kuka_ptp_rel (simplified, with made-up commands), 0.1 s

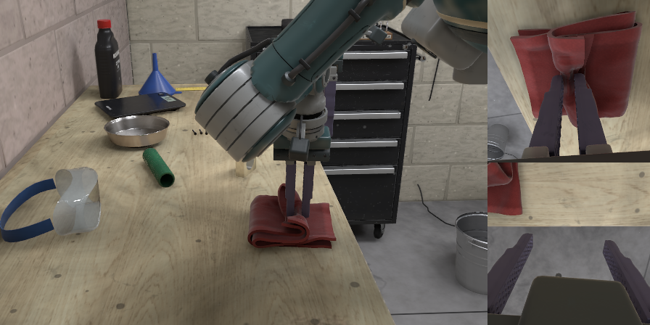R joints 76 -6 -88 62 76 -86 10, 354 46 1033, 0 0 -100, 85 -53 0, 80. L joints 12 48 -46 124 38 -86 23, 243 176 940, 12 -7 -99, 53 85 0, 12. Torso joints 720. Camera -359 603 1322, 81 -44 -38, -48 -88 -1

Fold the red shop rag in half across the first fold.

L: GRIP(19.6)
